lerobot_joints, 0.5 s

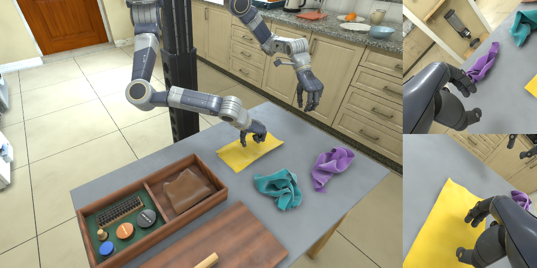R joints 29 51 -82 71 80 -57 -53, 487 -9 42, 0 3 -100, 11 99 3, 44, tips 15 17 124, 23 76 125, 6 76 125, -10 40 67, -21 39 60. L joints 71 45 -84 104 37 -58 12, 526 224 142, 17 -5 -98, -95 26 -17, 26, tips 15 -26 124, 23 -67 125, 6 -67 125, -10 -40 66, -22 -39 59. Torso joints 635. Base. Camera 954 -519 654, -65 39 -65, 53 85 -3
{"right_j1.pos": 29.3, "right_j2.pos": 50.8, "right_j3.pos": -82.0, "right_j4.pos": 71.5, "right_j5.pos": 80.4, "right_j6.pos": -57.4, "right_j7.pos": -52.6, "right_grip.pos": 46, "right_thumb_x.pos": 15.0, "right_thumb_y.pos": 17.2, "right_thumb_z.pos": 124.1, "right_index_x.pos": 23.5, "right_index_y.pos": 76.2, "right_index_z.pos": 125.3, "right_middle_x.pos": 6.2, "right_middle_y.pos": 76.2, "right_middle_z.pos": 125.0, "right_ring_x.pos": -9.8, "right_ring_y.pos": 40.1, "right_ring_z.pos": 66.5, "right_little_x.pos": -21.2, "right_little_y.pos": 39.2, "right_little_z.pos": 59.6, "left_j1.pos": 70.6, "left_j2.pos": 44.9, "left_j3.pos": -84.4, "left_j4.pos": 104.3, "left_j5.pos": 37.3, "left_j6.pos": -57.6, "left_j7.pos": 12.2, "left_grip.pos": 27, "left_thumb_x.pos": 15.1, "left_thumb_y.pos": -26.1, "left_thumb_z.pos": 124.2, "left_index_x.pos": 23.4, "left_index_y.pos": -67.0, "left_index_z.pos": 125.0, "left_middle_x.pos": 6.2, "left_middle_y.pos": -67.4, "left_middle_z.pos": 125.1, "left_ring_x.pos": -9.8, "left_ring_y.pos": -40.0, "left_ring_z.pos": 65.8, "left_little_x.pos": -21.7, "left_little_y.pos": -39.4, "left_little_z.pos": 59.3, "t1.pos": 635.3, "forward.pos": 0.0, "left.pos": 0.0, "turn_left.pos": 0.0}

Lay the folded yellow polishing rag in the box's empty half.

{"right_j1.pos": 26.3, "right_j2.pos": 51.1, "right_j3.pos": -80.8, "right_j4.pos": 67.6, "right_j5.pos": 83.2, "right_j6.pos": -58.7, "right_j7.pos": -58.4, "right_grip.pos": 46, "right_thumb_x.pos": 15.1, "right_thumb_y.pos": 16.8, "right_thumb_z.pos": 124.0, "right_index_x.pos": 23.4, "right_index_y.pos": 75.6, "right_index_z.pos": 125.1, "right_middle_x.pos": 6.1, "right_middle_y.pos": 76.4, "right_middle_z.pos": 125.0, "right_ring_x.pos": -9.8, "right_ring_y.pos": 40.1, "right_ring_z.pos": 66.6, "right_little_x.pos": -20.7, "right_little_y.pos": 38.6, "right_little_z.pos": 59.1, "left_j1.pos": 70.7, "left_j2.pos": 44.9, "left_j3.pos": -84.4, "left_j4.pos": 104.3, "left_j5.pos": 37.4, "left_j6.pos": -57.6, "left_j7.pos": 12.1, "left_grip.pos": 27, "left_thumb_x.pos": 15.0, "left_thumb_y.pos": -26.2, "left_thumb_z.pos": 124.2, "left_index_x.pos": 23.4, "left_index_y.pos": -66.9, "left_index_z.pos": 125.0, "left_middle_x.pos": 6.3, "left_middle_y.pos": -68.0, "left_middle_z.pos": 125.1, "left_ring_x.pos": -9.8, "left_ring_y.pos": -39.9, "left_ring_z.pos": 65.8, "left_little_x.pos": -21.3, "left_little_y.pos": -39.6, "left_little_z.pos": 58.8, "t1.pos": 635.3, "forward.pos": 0.1, "left.pos": 0.2, "turn_left.pos": 0.0}
